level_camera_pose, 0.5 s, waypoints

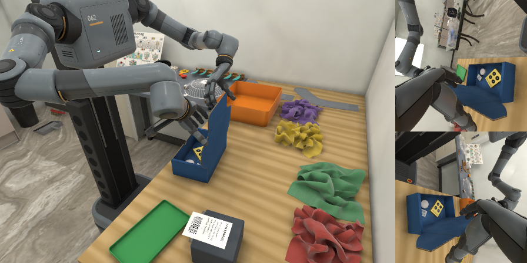R -8 419 628, 55 83 11, -17 -1 99, 93, tips 16 -8 123, 29 101 125, 6 101 125, -18 102 121. L 75 418 828, 32 84 -44, 82 -1 58, 93, tips 16 8 123, 29 -101 125, 6 -102 125, -17 -101 122. Base. Camera 639, -2 55 83, 100 4 0
R498605407555583511483499599093t500500500i500500500m500500500r500500500 L519604457532584456582499558093t500500500i500500500m500500500r500500500 B500500500

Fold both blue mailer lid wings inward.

R499617407557582504494500600081t500512502i500494501m500497500r501493500 L519617456537583459575499566084t501491502i500506501m500503500r501506500
